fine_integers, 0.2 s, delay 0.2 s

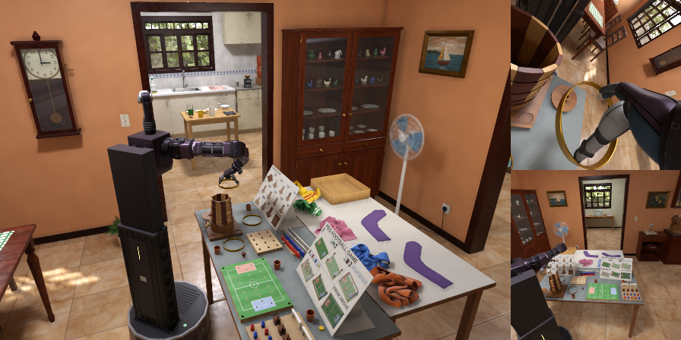R 389 -277 244, 19 4 -98, -32 95 -2, 81, tips 10 -13 102, 19 102 97, 3 103 103, -9 34 56, -18 33 50. Base. Camera -1286 -1267 1127, 83 40 -38, 43 -90 -2
38859,-27699,24375,-4814,29107,194,8060,1008,-1314,10203,1950,10220,9733,349,10312,10264,-856,3354,5580,-1814,3321,5031,0,0,0

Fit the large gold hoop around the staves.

27216,-30292,25580,-7202,28649,510,8060,1034,-2483,9669,2030,10727,9426,265,10914,9981,-858,3356,5585,-1783,3276,5085,-1,0,0
